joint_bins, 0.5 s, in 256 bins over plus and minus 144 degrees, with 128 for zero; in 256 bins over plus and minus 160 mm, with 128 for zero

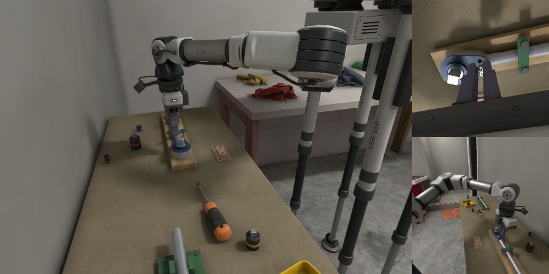R joints -55 107 87 110 73 87 -51, 699 -15 82, 1 0 -100, -7 -100 0, 9. Torso joints 583. Camera 799 677 392, -24 -87 -44, -96 29 -4

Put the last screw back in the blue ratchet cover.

128 127 129 129 129 127 128 15 128
